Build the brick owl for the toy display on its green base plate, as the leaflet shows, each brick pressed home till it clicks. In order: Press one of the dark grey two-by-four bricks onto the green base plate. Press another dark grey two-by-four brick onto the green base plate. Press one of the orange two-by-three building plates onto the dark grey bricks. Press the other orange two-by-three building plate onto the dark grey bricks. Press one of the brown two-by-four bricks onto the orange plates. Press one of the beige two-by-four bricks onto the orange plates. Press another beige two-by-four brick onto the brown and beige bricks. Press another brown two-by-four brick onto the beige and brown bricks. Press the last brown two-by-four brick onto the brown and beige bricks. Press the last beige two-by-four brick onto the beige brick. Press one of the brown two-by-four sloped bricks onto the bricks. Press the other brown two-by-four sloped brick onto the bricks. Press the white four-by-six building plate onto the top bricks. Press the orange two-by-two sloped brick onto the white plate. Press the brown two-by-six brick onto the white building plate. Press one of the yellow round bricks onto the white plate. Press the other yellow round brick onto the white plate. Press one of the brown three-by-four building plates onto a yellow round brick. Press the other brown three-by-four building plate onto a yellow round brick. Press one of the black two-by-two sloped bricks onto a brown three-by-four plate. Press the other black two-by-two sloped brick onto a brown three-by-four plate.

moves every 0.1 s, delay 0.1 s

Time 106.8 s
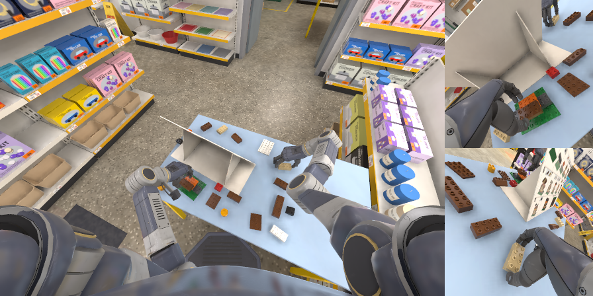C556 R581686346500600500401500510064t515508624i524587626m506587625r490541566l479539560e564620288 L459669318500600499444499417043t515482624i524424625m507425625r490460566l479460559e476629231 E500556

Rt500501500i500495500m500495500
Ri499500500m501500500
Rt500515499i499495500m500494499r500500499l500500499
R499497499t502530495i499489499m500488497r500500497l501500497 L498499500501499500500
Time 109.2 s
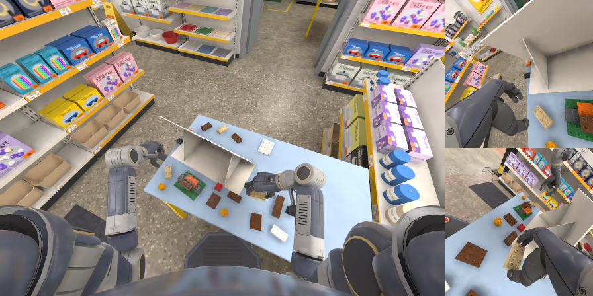C556 R532666300501600499404501529057t515512624i524584625m506584625r490542556l478542551e551632222 L431658338500600500500500400043t515482624i524424625m507425625r490460566l479460559e438634240 E500556

R444500495500507500500
R444500502500506500500
R445500510501506501500
R446501516501507501500
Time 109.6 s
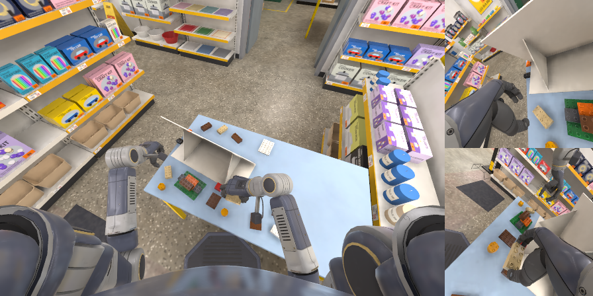C556 R507666299501600499408501538057t515512624i524584625m506584625r490542556l478542551e556633224 L431658338500600500500500400043t515482624i524424625m507425625r490460566l479460559e438634241 E500556

R448502522500507501500
R451503527500506500500
R453504531501506500500
R456505534501505501500
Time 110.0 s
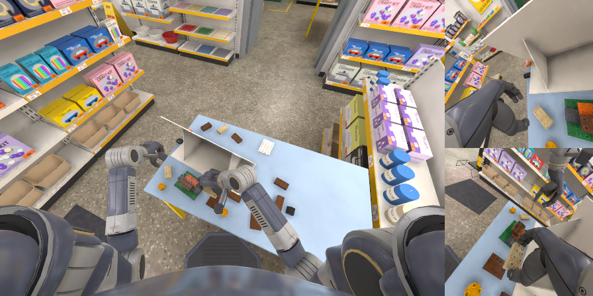C556 R484667309501600499412501547057t515512624i524584625m506584625r490542556l478542551e556635247 L431658338500600500500500400043t515482624i524424625m507425625r490460566l479460559e438634240 E500556

R459504534501505501500
R465503530500505500500
R474502524500504500500
R484501516
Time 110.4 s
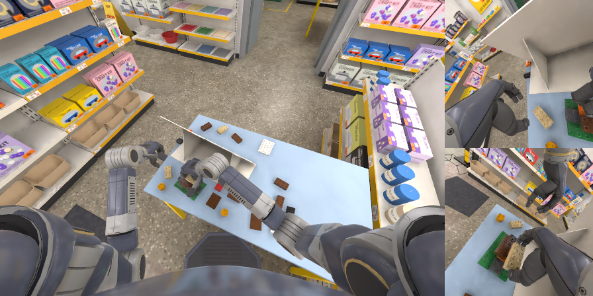C556 R466669322501600499415501553057t515512624i524584625m506584625r490542556l478542551e550631267 L431658338500600500500500400043t515482624i524424625m507425625r490460566l479460559e438634240 E500556

R494500508501501501500
hold
hold
hold
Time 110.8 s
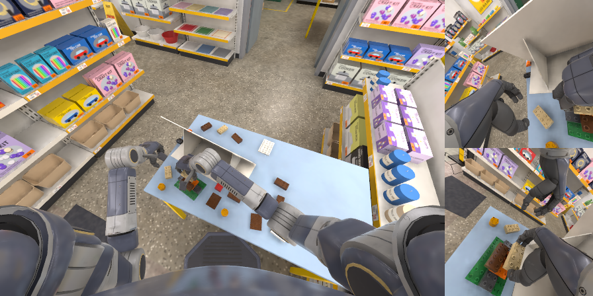C556 R463670325500600499416500554057t515512624i524584625m506584625r490542556l478542551e549630269 L431658338500600500500500400043t515482624i524424625m507425625r490460566l479460559e438634240 E500556

hold
hold
R502500500
hold
R502500499
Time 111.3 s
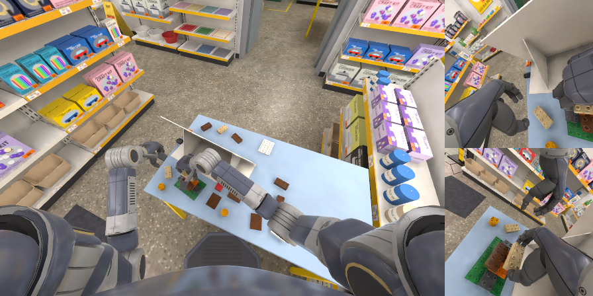C556 R463670325500600500416500554057t515512624i524584625m506584625r490542556l478542551e549631269 L431658338500600500500500400043t515482624i524424625m507425625r490460566l479460559e438634240 E500556

hold
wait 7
R500499499
hold
hold
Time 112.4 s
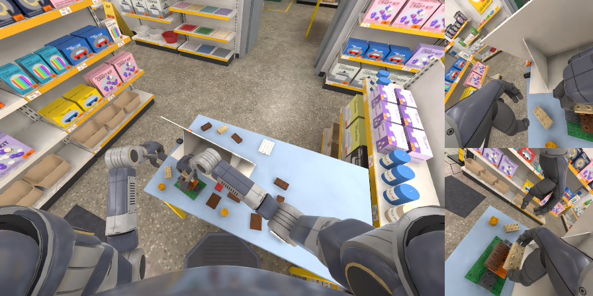C556 R463670325500600500416500554057t515512624i524584625m506584625r490542556l478542551e549631269 L431658338500600500500500400043t515482624i524424625m507425625r490460566l479460559e438634240 E500556

hold
R504503497500503500500
R507507495500505500500
R505510496
R502511498
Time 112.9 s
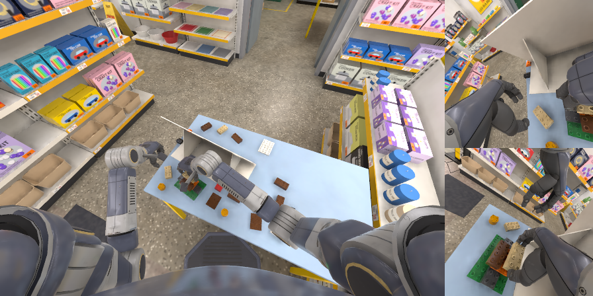C556 R465672324500600499418500557057t515512624i524584625m506584625r490542556l478542551e550631267 L431658338500600500500500400043t515482624i524424625m507425625r490460566l479460559e438634240 E500556

R499510497
R498508496
R499505498
R501504498
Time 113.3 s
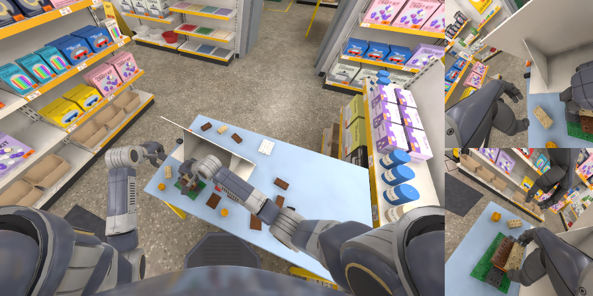C556 R464677323500600499418500558057t515512624i524584625m506584625r490542556l478542551e550632265 L431658338500600500500500400043t515482624i524424625m507425625r490460566l479460559e438634240 E500556

hold
R502500498
R501500499
R499500501
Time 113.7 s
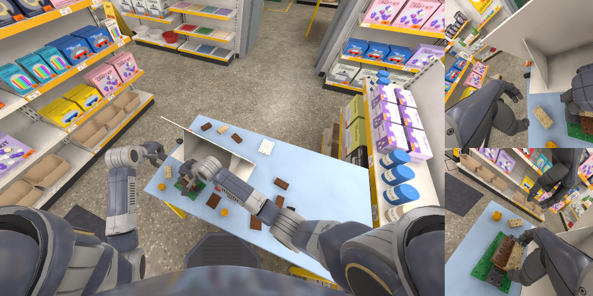C556 R465677323500600499418500558057t515512624i524584625m506584625r490542556l478542551e550632265 L431658338500600500500500400043t515482624i524424625m507425625r490460566l479460559e438634240 E500556

R499502500
R501505498
R502508497500500499500
R503511497t502539490i499481498m500481496r500501500
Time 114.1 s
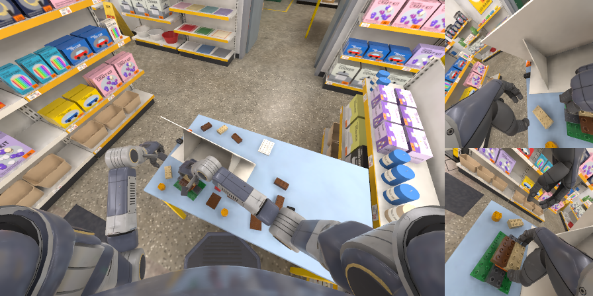C556 R464678324500600500418500558057t515512624i524584625m506584625r490542556l478542551e550632266 L431658338500600500500500400043t515482624i524424625m507425625r490460566l479460559e438634240 E500556

R503515496499500499500
R503517495498500498500
R503515495 L500500500
hold
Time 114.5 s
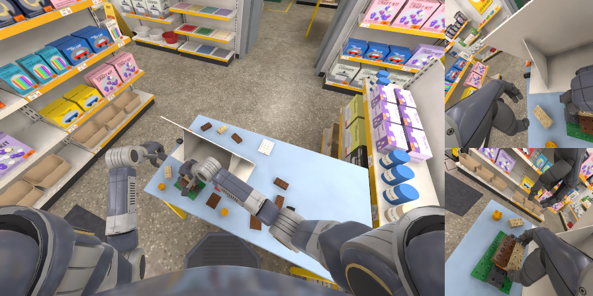C556 R464679324500600500418500558057t515512624i524584625m506584625r490543556l478542551e549632266 L431658338500600500500500400043t515482624i524424625m507425625r490460566l479460559e438634241 E500556

hold
R503511496499500499500t502530494i499485498m500485497 Lt500504500i500496500m499495500
R503506497t501510499i500495500m500495499 L501499499t500512500i500488500m499487500
R502502498t500499500i500501500m500501500 L501499499501500501500t500517500i500483500m500482500
R501499499500499500500t500498500i500502500m500501500 Lt500514500
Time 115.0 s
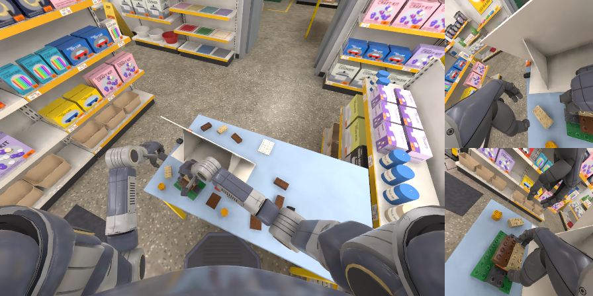C556 R464678324501600500419501558059t515511624i524585625m506585625r490543556l478542551e550632266 L431658338500600500500500400058t515489625i524417625m506416626r490460566l479460559e439634240 E500556

R501498499t500497500i500503500m500502500 L501499498500500500500
R501495499t500496500i500504500m500504500
R501485499t500489500i500508500m500510500r500498503l500498504
R503474498t500492500i500505500m500507500r500497504l500499503
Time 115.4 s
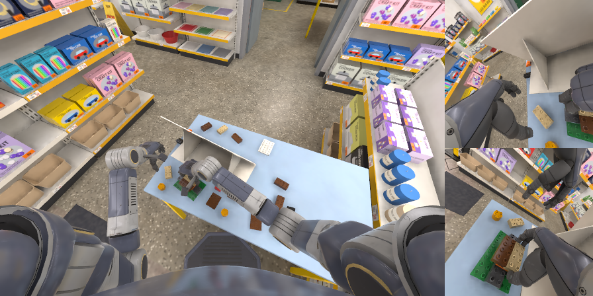C556 R464677323501600500418501557067t515507624i524589625m506589625r490543556l478542551e550632266 L431658337499600500500500400079t515500624i524407625m507406625r490460566l479460559e439634240 E500556

R518472494500498500500t500496500i499501500m500502500r500498507l501498506
R534475488500495500500m500497500l501499503 L501501499500499500500
R544482484500493500500t500501500r500499503l500500502 L502509498500495500500
R549487483500492500500r500500502l500500502 L504519496500491500500
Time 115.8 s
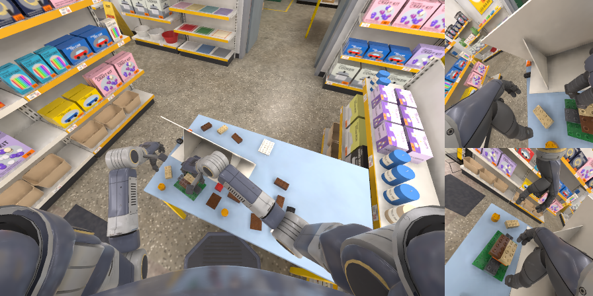C556 R474665320500600500415500553076t515501624i523592625m506592625r490540563l479539556e555634256 L431659337499600500502500400079t515500624i524407625m507406625r490460566l479460559e442635239 E500556

R551490482500491500500r500500502 L505527495501488500500
R551490482500491500500 L504531495501486500500
R549491483499492499500r500500502l500500502 L504528496500487500500
R545492484499492499500 L503521496500490500500e525497499
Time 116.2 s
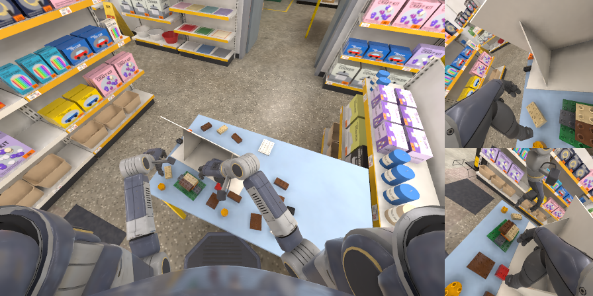C556 R496661313499600501409499542075t515501624i523592625m506592625r490540565l478539558e556635240 L432671336500600500520500402079t515500624i524407625m507406625r490460566l479460559e460634237 E500556

R537493486500493499500 L502511498500495501500e516498500
R527495490500495499500l501500500
R514498494 L500500499500500500500
hold
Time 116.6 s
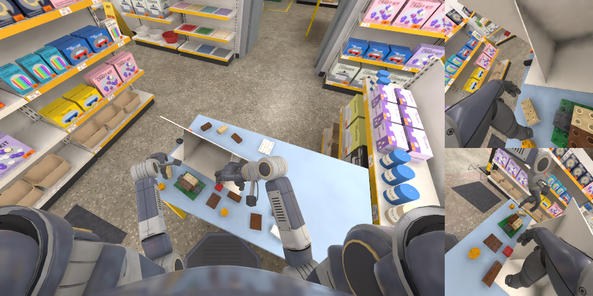C556 R510658308500600501406500534075t515501624i523592625m506592625r490540566l479539559e554635234 L433675336499600500527500404079t515500624i524407625m507406625r490460566l479460559e464633237 E500556

R501500499
L500499499
hold
hold
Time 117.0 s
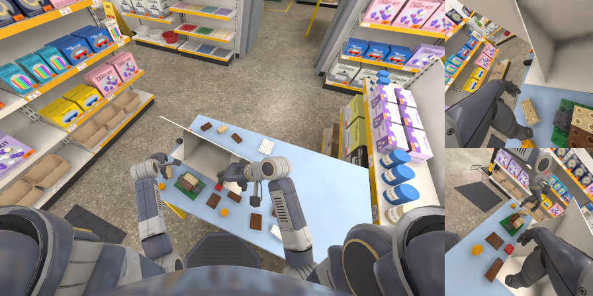C556 R511658308501600500406500534075t515501624i523592625m506592625r490540566l479539559e554635234 L433675335500600500527500404079t515500624i524407625m507406625r490460566l479460559e464633237 E500556

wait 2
L499507501
L499515502
L499518502
L500518500
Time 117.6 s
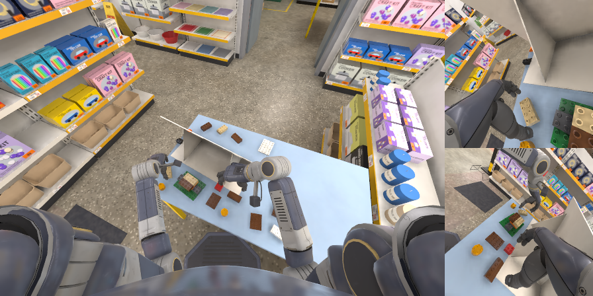C556 R511658308501600500406500534075t515501624i523592625m506592625r490540566l479539559e554635234 L433680336500600500527500404079t515500624i524407625m507406625r490460566l479460559e463634237 E500556

L500514499500500500500
R500499499 L501510499t500496500i500506500m500504500
L500505500t500495500m500505500
Li500507500
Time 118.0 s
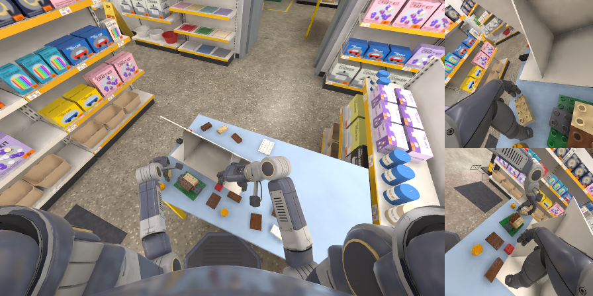C556 R511658308501600500406500534075t515501624i523592625m506592625r490540566l479539559e554635234 L433686336500600500527500404075t515499624i524410625m507408625r490460566l479460559e462634237 E500556

Lt500495500i500506500m500505500
Lt500496500i500506500m500505500
Lt500496500i500506500m500505500
Lt500496500i500506500m500505500
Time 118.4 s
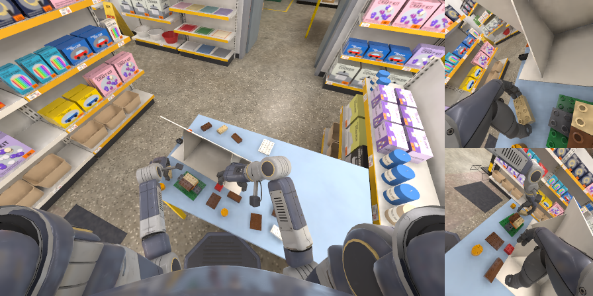C556 R511658308501600500406500534075t515501624i523592625m506592625r490540566l479539559e555635234 L433686336500600500527500404063t515494624i524417625m507414625r490460566l479460559e462634237 E500556

Lt500501500i499500500m500505500
Lm500505500
R502500499t500499500i500502500m500502500 L500498499t500492500i499504500m500503499
R513500495500501500500 L500488499t501475498i499511499m500508498r500499498l500500498
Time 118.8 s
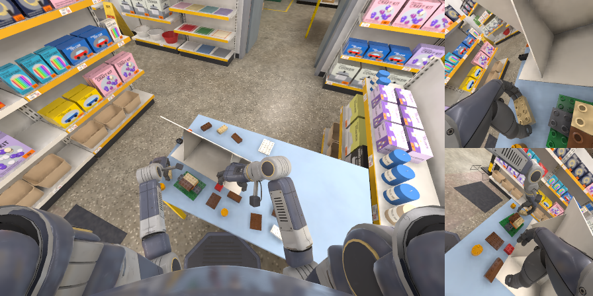C556 R511658308501600500406500534076t515501624i523592625m506592625r490540566l479539559e554635234 L433686336500600500527500404061t515495624i523418625m507419626r490460566l479460559e462634237 E500556

R525500491500503500500 L501477499500501500500t502462494i499518498m499514496r500500497
R537500487500504500500 L506467496500505500500t503461492i499519497m499517495r500500497l501500497
R546499485500505500500 L513462491500511500500t503461491i499521496m499519495r500500497e505499499
R550499486500505500500 L524466486500520500500r500500497l501499498e513497497
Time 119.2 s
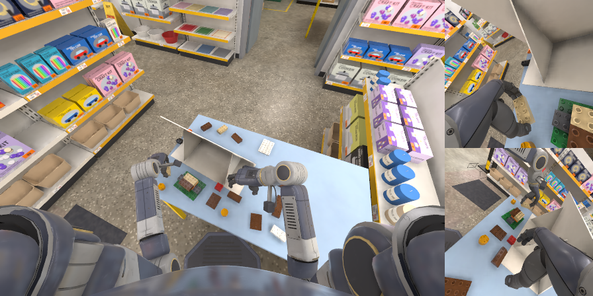C556 R527658303500600500408500540078t515500624i523594625m507593625r490540566l479539559e550633225 L436672335500600500518500402057t515491624i523419625m506418625r490460563l479460556e463634237 E500556

R551500490499506500500 L532475482500527500500r500500497l500500498e514496495
R551500500499506500500 L536486480499531500500r500500497l500500498e512496493
R550500511500506500500 L535494480499531500500
R547500521500506500500 L533498481500529500500r500499497l500499498
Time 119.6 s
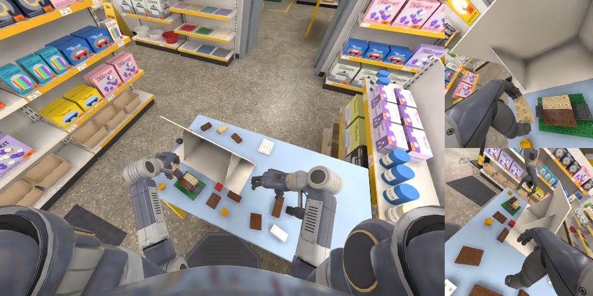C556 R549658304499600500412499548078t515500624i523594625m507593625r490540566l479539559e547634229 L450665327499600500474500403057t515491624i524419625m506419625r490460559l479460554e469632234 E500556

R543501528500506499500 L530500483500527499500
R540504532500505499500 L524500486500522499500
R536510531500505500500 L516500489500515500500r500499499l500499498
R527523523500504500500 L509500494499508500500
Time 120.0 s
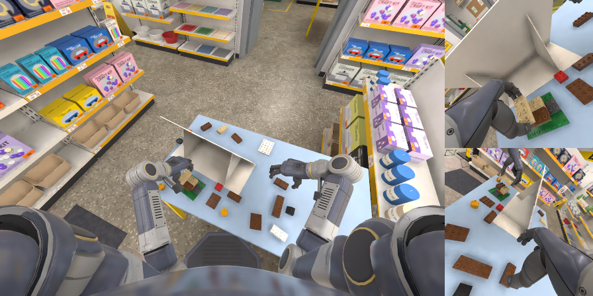C556 R567660317499600500417499555078t515500624i523594625m507593625r490540566l479539559e554635246 L461665321500600501444500417057t515491624i524419625m506419625r490459557l478459552e469631231 E500556

R517535514500503499500
R507534506 Lr499499499
R501526501
R499514498
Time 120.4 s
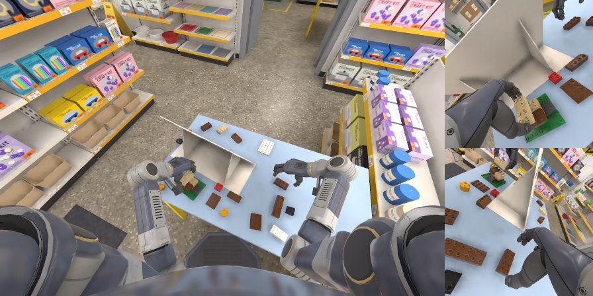C556 R572674321499600499418500557078t515500624i523594625m507593625r490540566l479539559e555635247 L462665321500600500442500418057t515491624i524419625m506419625r490458556l478458551e468632231 E500556

R499504498
hold
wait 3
R499499500
R498499500
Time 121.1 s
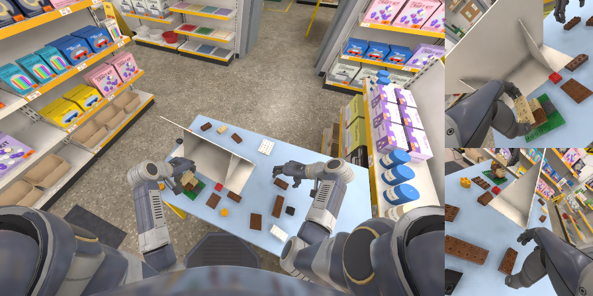C556 R571676321500600500418500557078t515500624i523594625m507593625r490540566l479539559e555635247 L462665321500600500442500418057t515491624i524419625m506419625r490458556l478458551e468632231 E500556

hold
hold
hold
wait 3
L499507499501498500500
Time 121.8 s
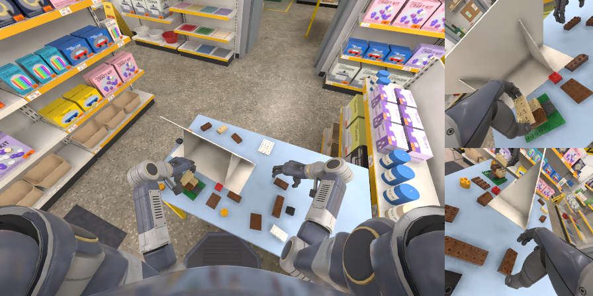C556 R571676321500600500418500557078t515500624i523594625m507593625r490540566l479539559e555635247 L462665321500600500442500418057t515491624i524419625m506419625r490458556l478458551e468632231 E500556

L499514499501497500500
L499515499500498500500e510497499
L499512499
L500508499
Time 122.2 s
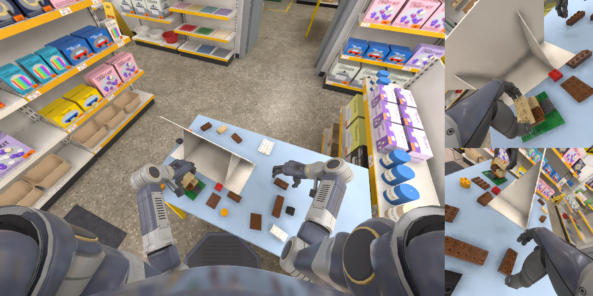C556 R571676321500600500418500557078t515500624i523594625m507593625r490540566l479539559e555635247 L462671321500600500445500417057t515491624i524419625m506419625r490458556l478458551e472630230 E500556

L499505499
hold
L498500499
L499500499
L501501498
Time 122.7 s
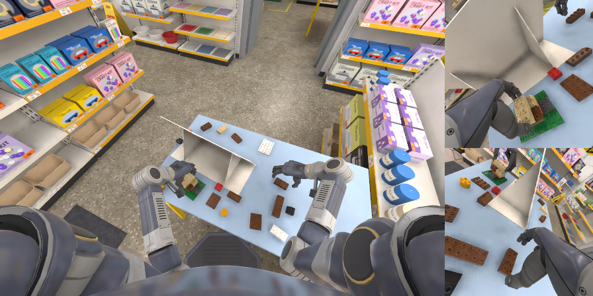C556 R571676321500600500418500557078t515500624i523594625m507593625r490540566l479539559e555635247 L461672321500600500445500417057t515491624i524419625m506419625r490458556l478458551e472630230 E500556

L501501499
L500501501
L500503500
L500505499
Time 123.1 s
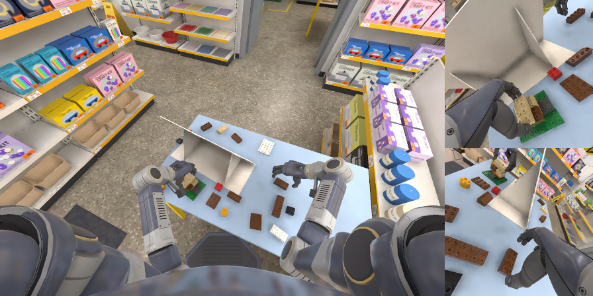C556 R571675322500600500418500557078t515500624i523594625m507593625r490540566l479539559e555635247 L462672321500600500445500417057t514492624i524420625m506419625r490458556l478458551e472630231 E500556

L500507498
L500510498
L500512498499500500500
L499513498t505460492i498520497m500517497r500499500
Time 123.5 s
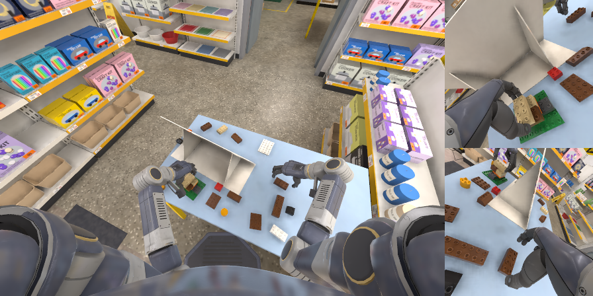C556 R571676322500600500418500557078t515500624i523594625m507593625r490540566l479539559e555635247 L462673321500600501445501417057t514492624i524420625m506419625r490458556l478458551e472630231 E500556

L499513497t504460492m500518496
L500512497
hold
L500512497498501500500
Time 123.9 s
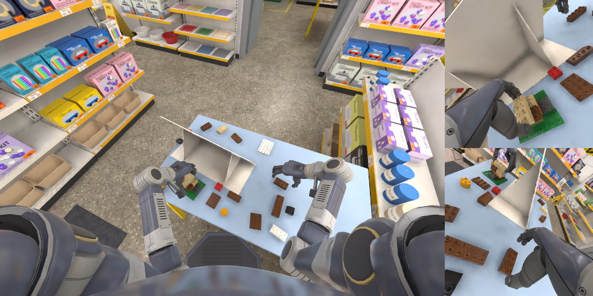C556 R571676322500600500418500557078t515500624i523594625m507593625r490540566l479539559e555635247 L461674322500600501445501416057t514492624i523420625m507419625r490457556l478458551e472630231 E500556

hold
R500501500 L500511497t503470495i499515498m499514497
R500507499 L500508498t501490500i500505500m500505500
R500514499 L499505498t500501500i500499500m500499500
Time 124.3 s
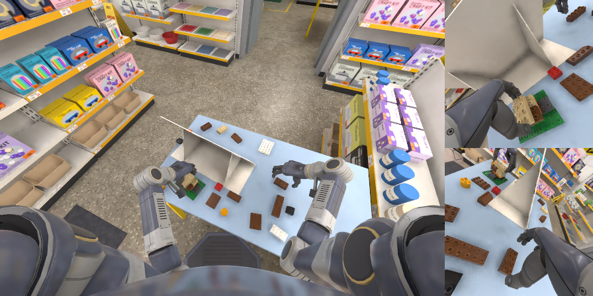C556 R571676322500600500418500557078t515500624i523594625m507593625r490540566l479539559e555635247 L462674321500600501445500417058t514492624i523420625m506419625r490457556l478458551e472631231 E500556

R499517499 L499502498500500500500t500502500i500498500m501498500
R499517499 L499498499t500503500i500497500m500497500
R499514499501499499500 L499495499t500504500i500496500m500496500
R500510499t500506500i500495500m500495500 Lt501507500i500491500m500491500r500502503l500502504
